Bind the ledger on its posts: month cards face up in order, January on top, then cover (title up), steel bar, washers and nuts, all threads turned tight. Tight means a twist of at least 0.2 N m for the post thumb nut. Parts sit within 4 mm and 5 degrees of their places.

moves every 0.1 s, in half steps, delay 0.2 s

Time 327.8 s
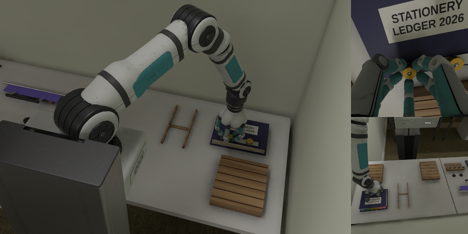C544 R557770506500600500535501406029t500477646i521493646m513517646r486518647l479493646e512626463

R498498498500398500500r500501500l499500500
R500498498500398500500i501500500
R500498498500400500500
R498498498500400500500
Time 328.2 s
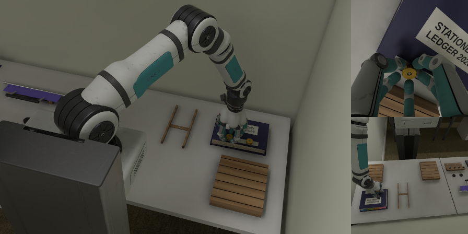C544 R557770506500600500591500458032t500476646i522492646m514519646r486519647l477492646e512626463

R498498498502398500500
R500498500502398500500
R500498498500398500500
R498498498500398498500
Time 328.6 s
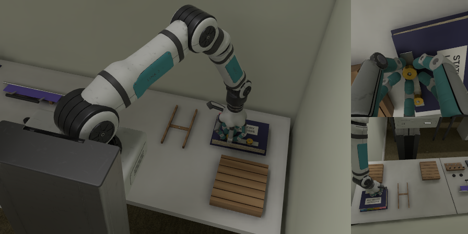C544 R557770506500600500594500533032t500476646i522493646m514519646r486519647l477493646e512626463

R498498498500398498500
R498498498500398500500
R500498500500398500500
R500498498500398500500
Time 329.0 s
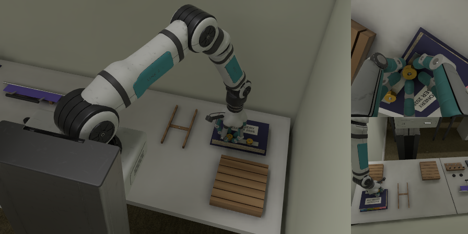C544 R557770506500600500544500590032t500476646i522493646m514519646r486519647l477493646e512626463

R498498498500398500500
R498498498500398500500
R500498498500398500500
R500498498500398500500
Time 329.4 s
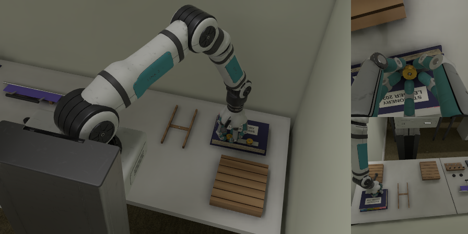C544 R557770506500600500468500595032t500476646i522493646m514519646r486519647l477493646e512626463

R498498498502398500500
R498498498502398500500
R500498498500400498500
R500500500500400498500t500501500i498500500m499500500r501499500l502500500
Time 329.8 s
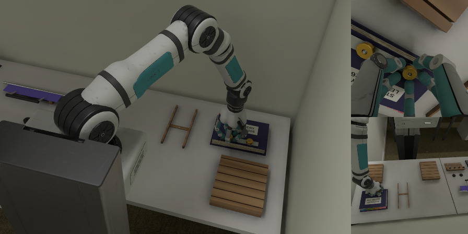C544 R557770506499600500411499545032t500476646i522493646m514519646r486519647l477493646e512626463

R498500500500398500500t500504500i496501500m497497500r503496500l504501500
R498498498500400500500
R498498498500432500500t500504500i495502500r503496500l504502500
Rt500504500i495502500m498497500r503496500l504502500
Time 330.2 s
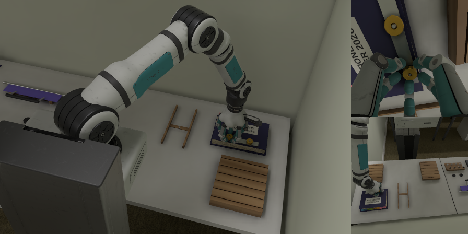C544 R557770506500600500405500470028t500478646i520493647m513518646r487517647l479493647e512627464

R500498498502496500500t500504500i499500500m498496500r502498500l505502500
Rt500501500i498501499m500499500r502498499l502500499
Rt500503498i493502496m497495497r505494496l506502497
R500498498500504500500t500505497i490503495m495493495r507491494l509503495
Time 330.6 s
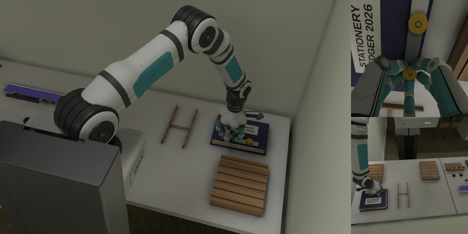C544 R557770506500600500413500451023t500481647i519494647m512516647r488516648l482494648e512626463

R500498498500534500500r506492495
R500498498500576500500t500505497
R500498498500598500500l508502495
R500498498500602500500i491504495r506492495l509502495
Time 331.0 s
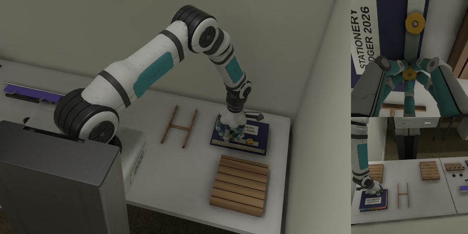C544 R557770506500600500405500468021t500481646i517494647m511515646r489515647l482495647e512626463

R500496498500602500500t500506497i489504494m495492495r507490494l511502494
R500496498500602500500t500507497i488505494m494491495r507489493l512502494
R500498498500602500500
R500496498500602500500
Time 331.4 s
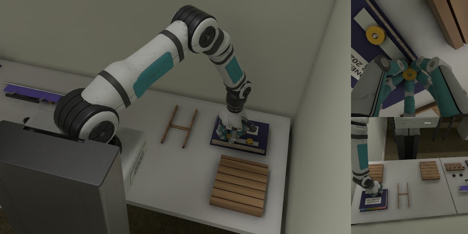C544 R557770506500600500410500544021t500482646i517494647m511515646r489515647l482495646e512626463

R500496498500602500500i488505493m493491494
R500498498500602500500
R498496498500602500500
R500496500500602500500
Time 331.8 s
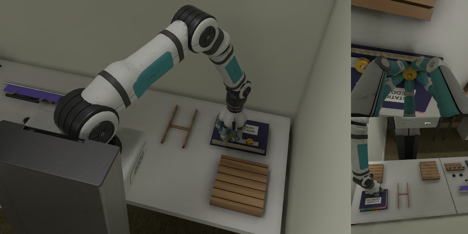C544 R557770506500600500466500594021t500482646i517494647m511515646r489515647l483495646e512626463

R500496500500602502500
R500496498500602500500
R500496498500602500500
R500496498500602500500
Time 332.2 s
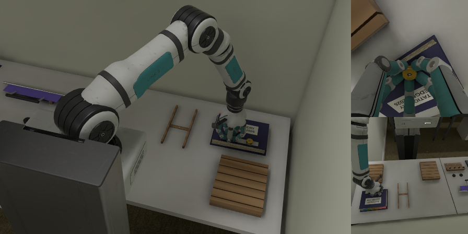C544 R557770506500600500542500591021t500482646i518494647m511515646r489514646l483494646e512627464

R500496498500602500500
R498496498500602500500
R500496498500602500500
R500496498500602500500
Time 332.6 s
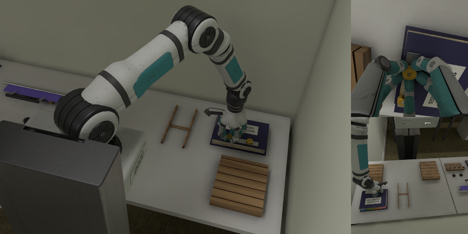C544 R557770506500600500594501535021t500482646i517494647m511515646r489514646l483494646e512627463

R500496498500602500500
R500496500500602498500t500508496i488506493m494492495l511502494
R500496500500602498500
R500496498502602500500
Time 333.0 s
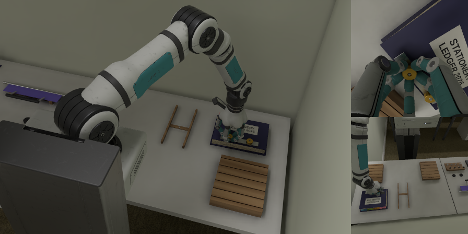C544 R557770506499600500592501460021t500481646i517494647m511515646r489514646l483494646e512627464

R500496498502602500500
R500496498500602500500
R500496500500602500500
R500496500500602500500t500505497i492503496m497494497r505494496l508501496
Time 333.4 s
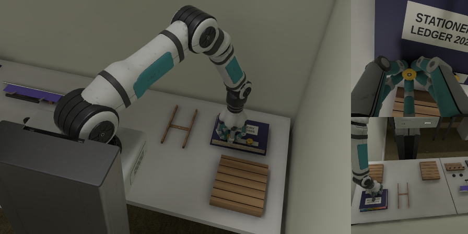C544 R557770506500600500537501407021t500481646i517494646m510515646r489514646l482494646e512627463

R500496498500602500500t500501499i498501499m499499499r501498499l502500499
R500496498500592500500t500499500i501500500m501500500r500500499l499500500
R498494498500524500500t500499500i501500500m500501500r500500499
R498494498500444500500t500499500i501500500m500501500
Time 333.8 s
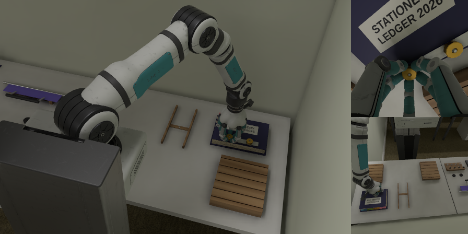C544 R557770506500600500462500407023t500481646i518494647m511516646r488515647l481494647e512627463

R498496498500406500500t500499500i501500500m501501500r500501500l500499500
R500498498500398500500t500497500i503499500m502502500r499502500l497499500
R500498498500398498500r499503500
R498498498500398500500m501501500r499502500
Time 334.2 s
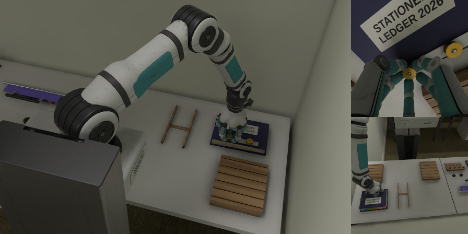C544 R557770506500600500501500400025t500479646i519494647m511517646r487516647l480493647e512626463

R498498498500398500500i502499500r499502500
R498498498500398500500m501500500
R498498498500398500500t500499500
R498498498500398500500m501501500
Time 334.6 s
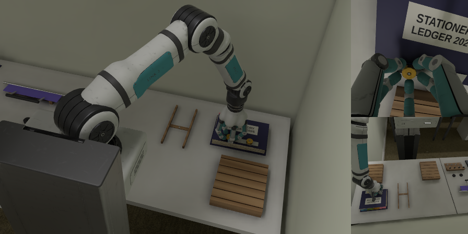C544 R557770506500600500571500430030t500477646i522493647m513519646r486518647l478493647e512626463

R500498498500398500500
R500498498500398500500
R500498498500398500500
R498498498500398500500
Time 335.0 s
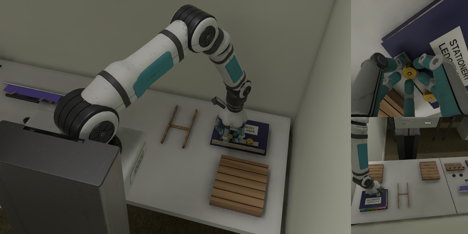C544 R557770506500600500600500500032t500476646i523493647m514519646r486519647l478493647e512626463

R498498498500400500500
R498498500500400500500
R500498500500398500500
R500498498500398500500
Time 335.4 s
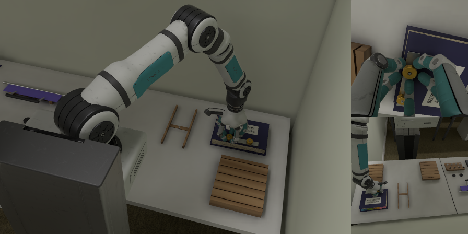C544 R557770506500600500572500569032t500476646i523493647m514519646r486519647l478493647e511626464

R498498498500398500500
R498498498502398500500
R498498498502398500500
R500498498500398500500
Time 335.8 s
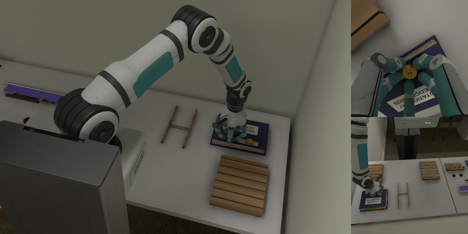C544 R557770506500600500503500600032t500476646i523493647m514519646r486519647l478493647e512626463

R500498498500398500500
R498498498500398500500
R498498498500398498500
R500498498500398498500
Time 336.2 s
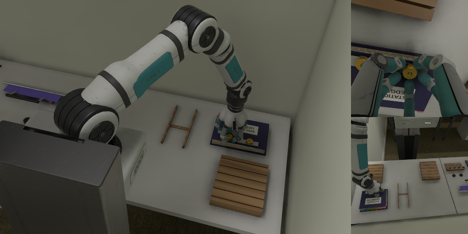C544 R557770506499600500432499573032t500476646i523493647m514519646r486519647l478493647e512626463

R500498498500398500500
R498500498500398500500t500502500i497501500m499498500r502498500l503501500
R498500498502398500500t500504500i495501500m498497500r503496500l505502500
R498498500502406500500t500504500m498497500r503496500
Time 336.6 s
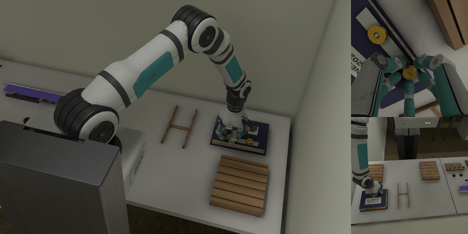C544 R557770506500600500400500504032t500476646i523493647m514519646r486519647l478493647e512626463

R500498500500442500500t500504500i495502500m498497500r503496500l505502500
R500498498t500504501i497501500m497496501r504496500l501500500
Rt500504500i499500499m501500500r501500499
R498498498500500500500t500501499i496501498m499498499r502498498l504501498
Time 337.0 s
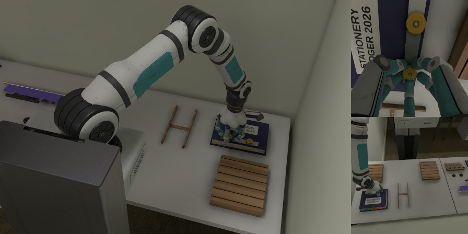C544 R557770506500600500413500451024t500481646i519494647m512517647r488516647l482494647e512627463

R498500498500506500500t500504497i492503496m496495496r505494496l509504496
R498498498500542500500t500507496i487504494m493490495r508490494l513505494
R500498498500582500500t500508496i486505493m492489494r509488493l514505493
R500498498500600500500t500508496m493490494
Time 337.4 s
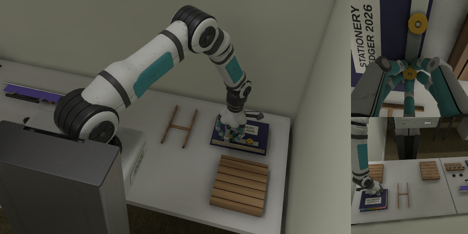C544 R557770506500600500410500457022t500482646i518494647m511516646r489515647l483494647e512627464

R498498498500602500500
R498498498500602500500i487506493
R498498498500602500500r507489494
R498498498500602500500
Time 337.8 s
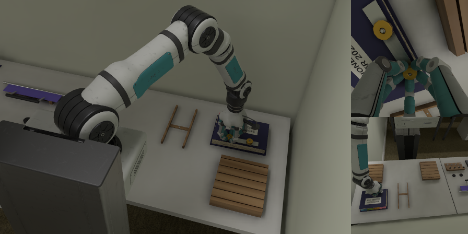C544 R557770506500600500404500529021t500482646i517493647m511515646r489515647l483494647e512627463

R498496498500602500500
R498498498500602500500
R498498498500602500500
R498496498500602500500
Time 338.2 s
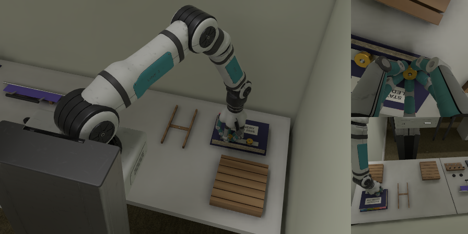C544 R557770506500600500452500588021t500482646i517494647m511515646r489515647l483494647e512626463

R498498500500602500500i487507493r507488493
R498498500500602500500
R500496500500602500500
R500496500500602500500
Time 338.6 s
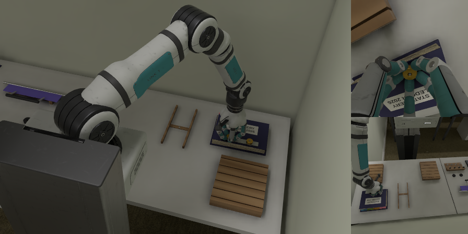C544 R557770506500600500527500596021t500482646i517494647m511515646r489515647l483494647e512626464

R500496500500602500500
R500496500502602500500
R500496500502602500500
R500496500500602500500
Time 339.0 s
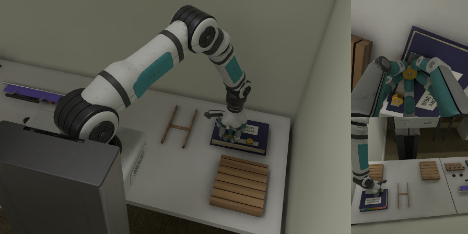C544 R557770506500600500587500550021t500482646i517494647m511515646r489514647l483494647e512627464

R500496500500602500500
R500496500502602500500
R500496500502602500500
R500496498500602500500
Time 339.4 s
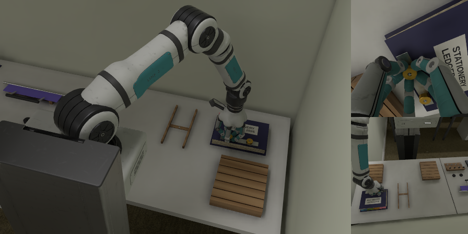C544 R557770506500600500597500475021t500482646i517494647m511515646r489514647l483494647e512627464

R500496498500602500500i488508493r507488493l513506493
R500496498500602500500
R500496498500602500500
R500496498500602500500
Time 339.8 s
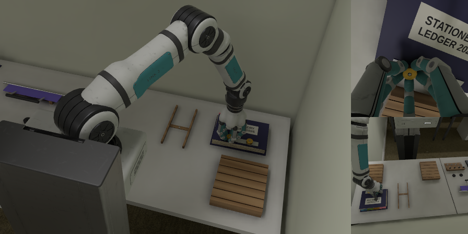C544 R557770506500600500551500414021t500482646i517494647m511515646r489514647l483494647e512627464

R500496498500602500500t500504498i493504496m496495497r504494496l507504496
R500496498500602500500t500501500i499500500m500499500r500499500l501500500
R500496498500582500500t500499500i501500500m501500500r500501500l499500500
R500496498500508500500i501500500m501500500
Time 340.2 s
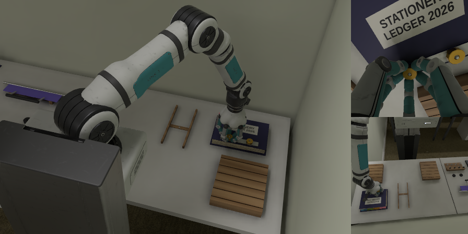C544 R557770506499600500477500403022t500482646i518495647m511516646r488515647l483494647e512627463

R498496498500434498500t500499499m500501499r500500499l500500499
R498496498500402498500t500499499i501500499m501501499r500500499l500500499
R498496498500398500500t500495499i504499499m502503499r498503499l496499499
R500498498500398500500t500496500i504498500m502503500r498504500
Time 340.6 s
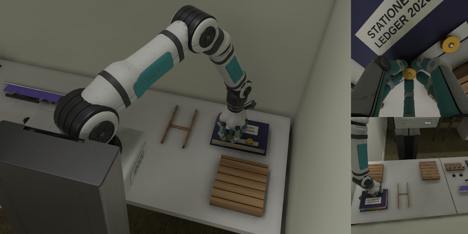C544 R557770506500600500486500401025t500480646i519494647m512517646r487516647l481493648e511626464

R500498498500398500500t500498500m501502500r498503500
R498498498500398500500t500500501i502499500
R498498498500398500500t500500501m501500501l499500500
R498498498500398500500r501500500
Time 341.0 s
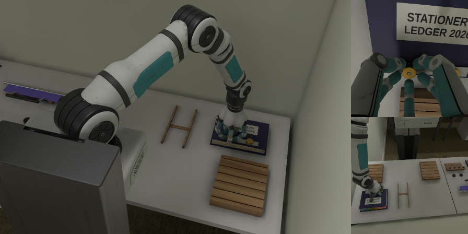C544 R557770506500600500559500420032t500477646i523493647m513519646r485519647l477492647e511626463

R498498498500400500500
R500498498500400500500
R500498498500398500500
R500498498500398500500
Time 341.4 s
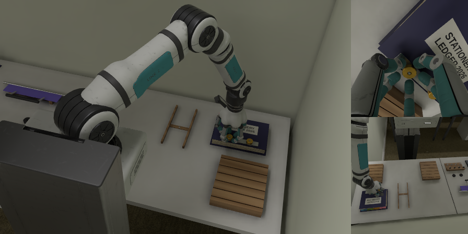C544 R557770506500600500599500484032t500476647i523493647m514520647r486519647l477492647e511626463

R498498498500398500500
R498498498500398500500
R498498500500398500500
R500498500500398500500
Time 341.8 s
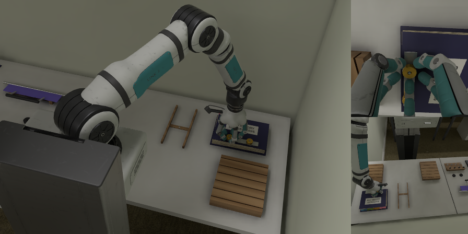C544 R557770506500600500582500558032t500476647i523493647m514520647r486519647l477492647e511626463

R500498498500398500500
R498498498500398500500
R498498498500398500500
R498498498500398500500
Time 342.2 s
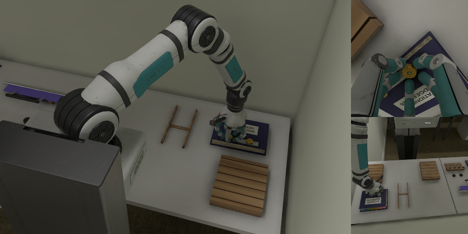C544 R557770506500600500518500598032t500476647i523493647m514520647r486519647l477492647e512626463

R500498498500398500500
R500498498502398500500
R500498498502398500500
R498498498500398498500
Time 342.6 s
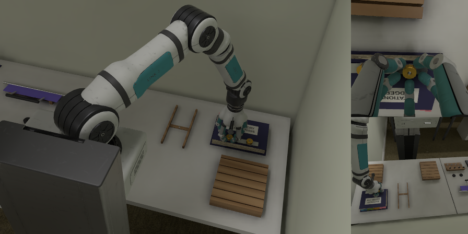C544 R557770506500600500444500583032t500476647i523493647m514520647r486519647l477492647e512626463

R498500498500398498500
R498500498500400500500
R500500498500400500500t500504500i497501500m497497500r502497500l504502500
R500500498500398500500t500505500i495502500m496495500r503496500l505502500
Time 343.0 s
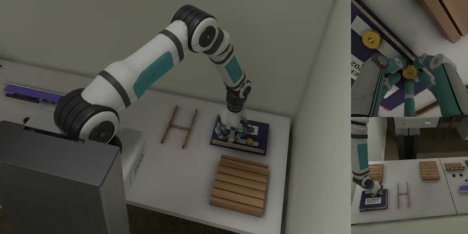C544 R557770506500600500402500520032t500476647i523493647m514520647r486519647l477492647e512626463

R498498498500410500500t500505500r503495500l505502500
R498498500502450500500t500506500i495502500m496495500r503495500l506502500
Rt500501500i495502500r501499500l506502500
R500498498500498500500t500502499i498500499m498497498r502498498l502501499
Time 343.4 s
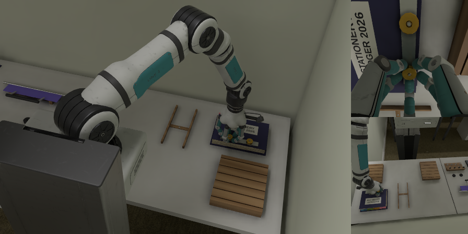C544 R557770506500600500412500453024t500481647i519494647m511516647r488516647l481494647e512627464

Rt500505497i493501496m496493495r505494496l506502496
Rt500509495i490502494m493489493r508490493l511504493
Rt500510495i487503493m492487492r509488493l513505492
hold
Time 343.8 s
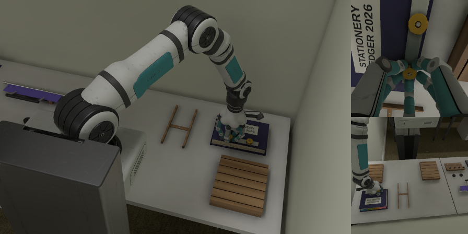C544 R557770506500600500413500451022t500482647i518495647m511516647r488515647l482494647e512627463

hold
R500496498
hold
Ri489503494m493489493r508490494l511505494
Rt500507497i492502496m495491495r506492495l508504496
R500496498500502500500
R500496498500530500500
R500498498500572500500l509504495
R500498498500596500500
